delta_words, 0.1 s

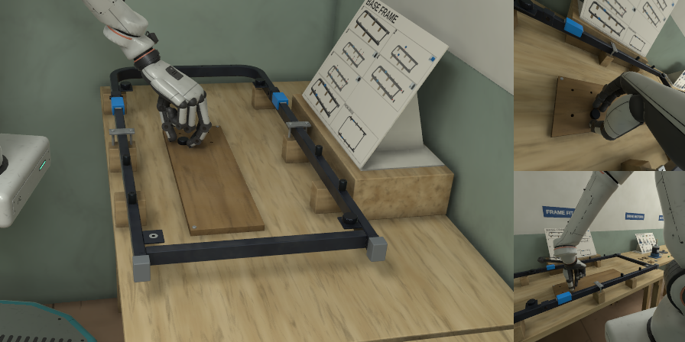R -140 729 1600, 0 100 0, 96 0 -29, 31, tips 21 40 176, 33 92 178, 8 93 178, -14 57 94, -30 56 85. Base. Camera 764, 3 45 89, 100 -6 0

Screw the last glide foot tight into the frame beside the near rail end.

R left 1 down 1 tipaway 0 close 9t500504500i500495500m501495500r500500500l500500500
